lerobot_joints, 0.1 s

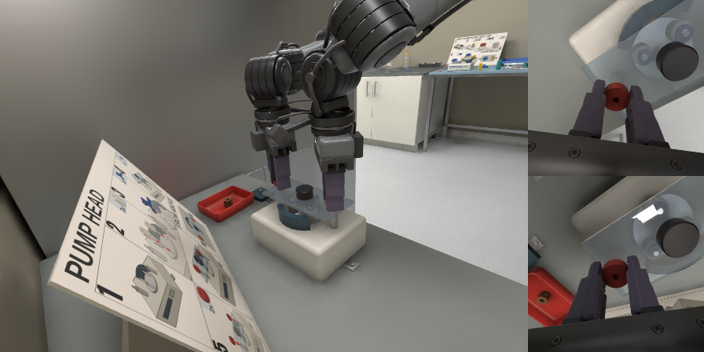R joints 39 -11 -13 50 -3 -90 42, 616 -64 949, 0 0 -100, 37 93 0, 27. L joints 65 -6 -44 15 -68 -50 -134, 616 72 950, 0 0 -100, -69 -72 0, 26. Torso joints 583. Base. Camera 963 338 1199, -55 -73 -41, -76 64 -12
{"right_j1.pos": 39.0, "right_j2.pos": -11.0, "right_j3.pos": -12.8, "right_j4.pos": 49.9, "right_j5.pos": -3.3, "right_j6.pos": -90.3, "right_j7.pos": 41.9, "right_grip.pos": 28, "left_j1.pos": 64.5, "left_j2.pos": -6.0, "left_j3.pos": -44.0, "left_j4.pos": 14.6, "left_j5.pos": -67.8, "left_j6.pos": -50.0, "left_j7.pos": -134.5, "left_grip.pos": 28, "t1.pos": 582.5, "forward.pos": 0.0, "left.pos": 0.0, "turn_left.pos": 0.0}

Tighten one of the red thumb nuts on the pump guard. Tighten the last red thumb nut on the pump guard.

{"right_j1.pos": 39.0, "right_j2.pos": -11.8, "right_j3.pos": -13.7, "right_j4.pos": 49.7, "right_j5.pos": 5.3, "right_j6.pos": -90.2, "right_j7.pos": 51.5, "right_grip.pos": 44, "left_j1.pos": 65.4, "left_j2.pos": -6.4, "left_j3.pos": -45.8, "left_j4.pos": 13.1, "left_j5.pos": -67.9, "left_j6.pos": -48.0, "left_j7.pos": -151.2, "left_grip.pos": 44, "t1.pos": 582.5, "forward.pos": 0.0, "left.pos": 0.0, "turn_left.pos": 0.0}
